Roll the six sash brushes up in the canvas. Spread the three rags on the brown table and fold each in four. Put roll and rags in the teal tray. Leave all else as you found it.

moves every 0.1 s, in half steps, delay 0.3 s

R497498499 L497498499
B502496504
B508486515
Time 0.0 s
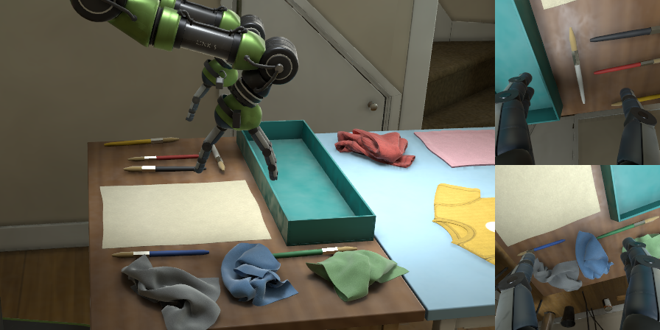C524 R497657598500600500600500493126t500425646i512574647m488574647e433571595 L484672713500600500400500507126t500575645i512426647m488426647e422583707

B517473530
B524462542
B529455549
B531452551
B529454549
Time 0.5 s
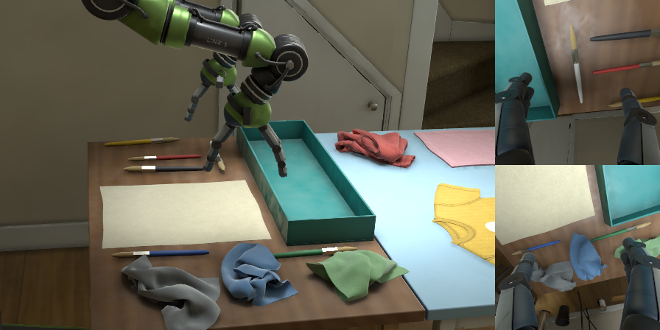C524 R506656600500600500600500501126t500425646i512574647m488574647e444570591 L484672713500600500400500499126t500575645i512426647m488426647e423583701

B525461543
B518472532
B510485518
hold
hold
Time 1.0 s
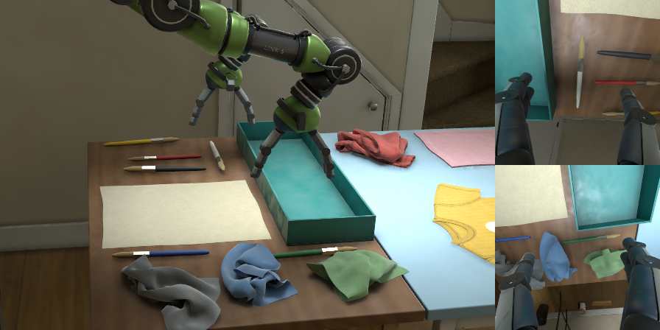C524 R528658601499600500598501518126t500425646i512574647m488574647e466571583 L487672709499600500402500482126t500575645i512426647m488426647e427583688

hold
hold
hold
hold
hold
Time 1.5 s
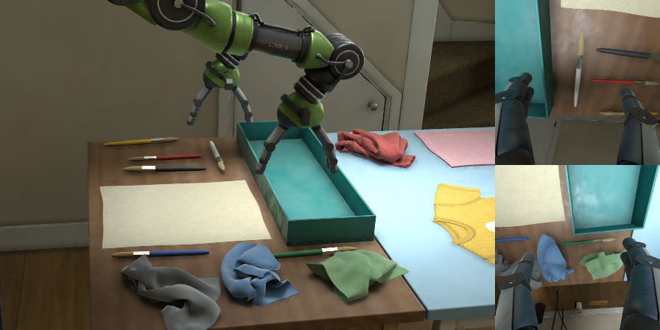C524 R527657603500600500598500519126t500425646i512574647m488574647e467571583 L485672711500600500402500481126t500575645i512426647m488426647e427583688

hold
hold
hold
hold
hold
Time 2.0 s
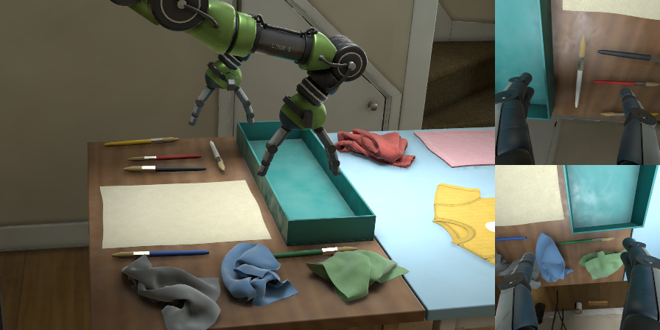C524 R528657602500600500598500519126t500425646i512574647m488574647e467571583 L486672710500600500402500481126t500575645i512426647m488426647e427583688

hold
R499498498
hold
L497498499
hold
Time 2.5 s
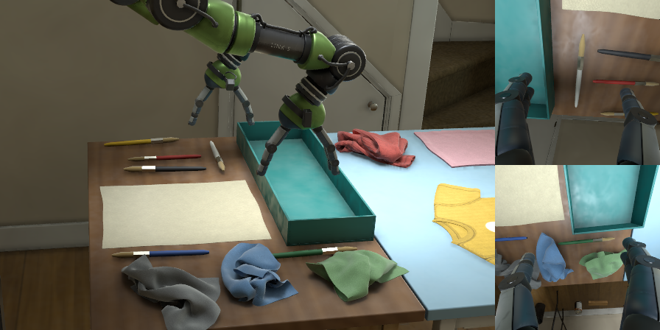C524 R528657602500600500598500519126t500425646i512574647m488574647e467571583 L486672710500600500402500481126t500575645i512426647m488426647e428583688

hold
hold
hold
hold
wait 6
R498498497500494500500t500504500i500496500m500496500 Lt500496500i500504500m500504500
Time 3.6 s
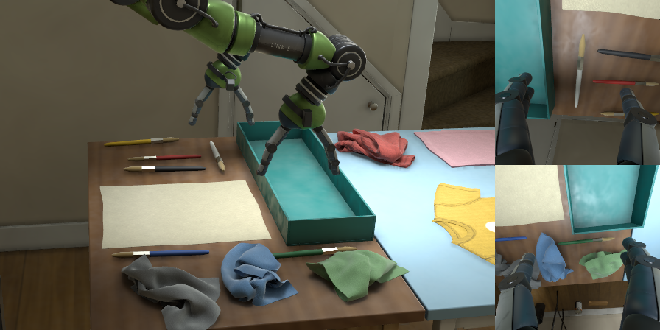C524 R528657602500600500598500519126t500425646i512574647m488574647e467571583 L486672710500600500402500481126t500575645i512426647m488426647e428583688

R500500496500486500500t500512500i500488500m500488500 Lt500488500i500512500m500512500
R501500493500474500500 L497498502t500488500i500512500m500512500
R502502492500466500500t500511499i500490499m500490499 Lt500489500i500511500m500511500
R503502489500462500500t500511499i500489499m500489499 L495500503t500489500i500511500m500511500
R503502489500462500500t500511500i500489500m500489500 L495500503t500489500i500511500m500511500
R503502489500462500500t500512500i500488500m500488500 Lt500489500i500511500m500511500
R504502491499462498500t500513496i500487496m500487496 L497500502t500489499i500511498m500511498
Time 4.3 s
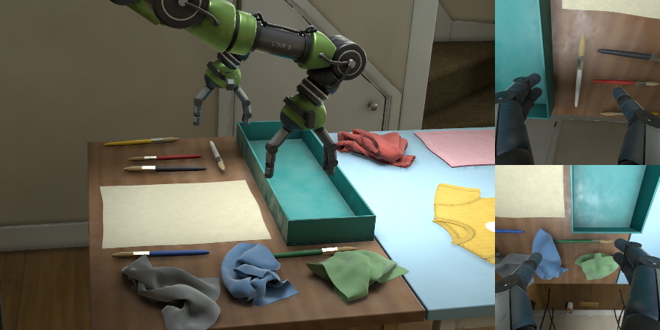C524 R529658601500600500594500535103t500440646i512559647m488559647e468570584 L486672711500600500402500481103t500561646i512441647m488441647e427583688

R504502491499462498500t500512492i500488492m500488492 L497500502t500489494i500511493m500511493
R503502489499462498500t500514485i500487485m500487485 L495498503t500488489i500512488m500512488
R503502489500462500500t500512488i500488488m500488488 L495498503t500488485i500512486m500512486
R503502489500460500500t500511492i500489492m500489492 Lt500489489i500511490m500511490
R503502489500460500500t500510497i500490497m500490497 L497500502t500489494i500510495m500510495
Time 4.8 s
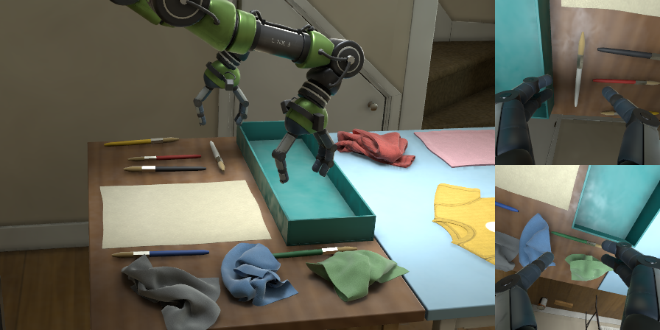C524 R530658599500600500580500561062t500459640i512539641m488539641e467570585 L486673711500600500402500481065t500542642i512460642m488460642e427583688

R503502489500462500500t500502499i500497499m500497499 L497500502t500490498i500510499m500510499
R503502489500462500500t500504498i500494499m500494499 L495500503t500494500i500505500m500505500
R504502491499462498500t500503500i500497500m500497500 Lt500499500i500501500m500501500
R504502491499462498500t500506498i500497499m500497499 L495498503t500496498i500503499m500503499
R503502489499462498500t500513494i500492497m500492497 L497498502t500499500i500501500m500501500
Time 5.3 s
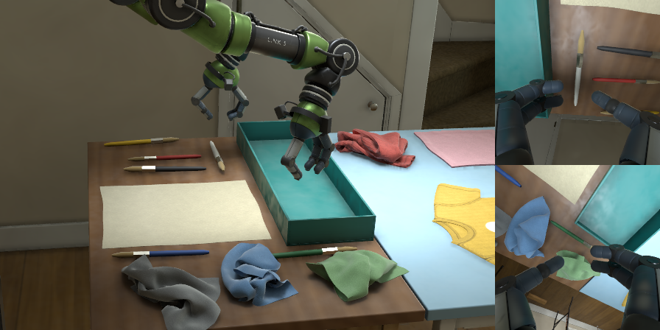C524 R532659597499600500558500582035t500473629i512525630m488525630e465572585 L485673712500600500402500481031t500525630i512477631m488477631e427583689

R503502489500462500500t500501500i500499500m500499500 L497500502t500496499i500503499m500503499
R503502489500462500500t500504499i500495499m500495499 L497500502t500494498i500504499m500504499
R504502491500460500500t500495504i500503502m500503502 L497500502t500500501i500500501m500500501
R504502491499460498500 L497498502i500499501m500499501
R506502490499462498500 L495498503
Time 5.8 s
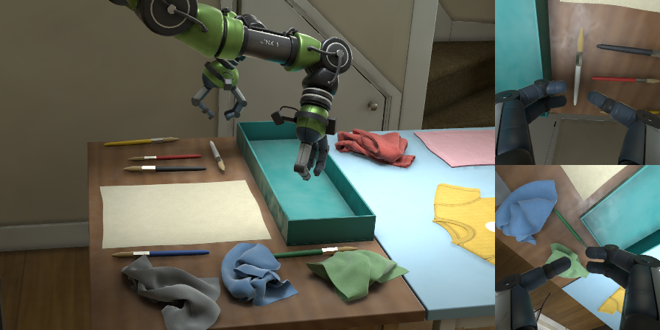C524 R533660595500600500534500594018t500483626i512518628m488518628e462574585 L485673713500600500402500481026t500522629i512479630m488479630e427583689

R503504489500462500500
R504502491502462499500 L495500503t500501500
R503502489502462499500
R502502492499468498500 L497500502
R502502492499476498500
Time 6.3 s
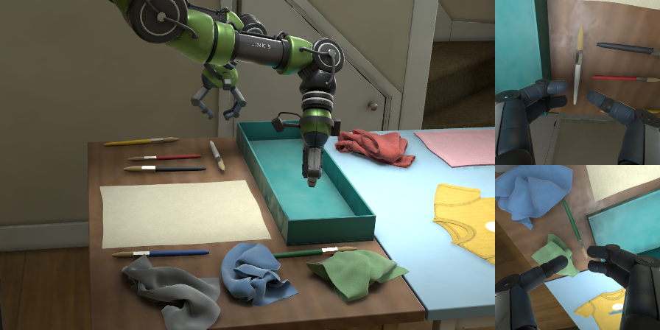C524 R534661593499600500501500600025t500478629i512521630m488521630e457578583 L484673714500600500402500481025t500522630i512479631m488479631e427583689

R500502496499486498500
hold
hold
hold
hold
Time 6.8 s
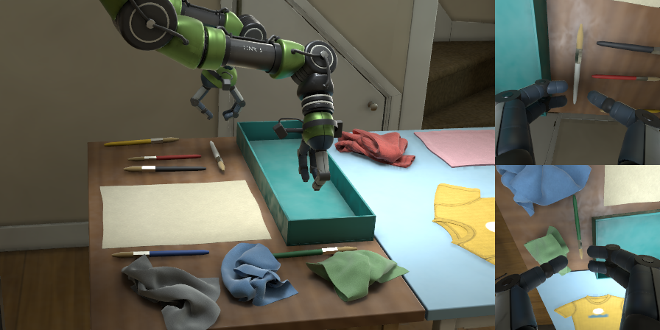C524 R535662591500600500481500598026t500478629i512521630m488521630e454580582 L484673714500600500402500481026t500522630i512479631m488479631e427583689

hold
R496496497
L496496497
hold
R496498497
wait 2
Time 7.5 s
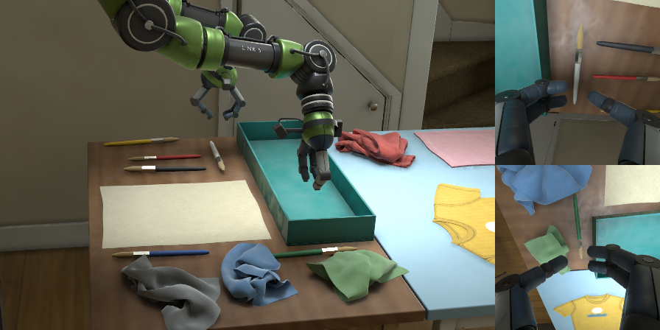C524 R535662591500600500481500598026t500478629i512521630m488521630e453580582 L484673714500600500402500481026t500522630i512479631m488479631e426583689

hold
Rt500497503i500502503m500502503
Rt500486511i500513511m500513511
Rt500467517i500532517m500532517
Rt500456513i500540513m500540513
Rt500463505i500534505m500534505
Rt500480499
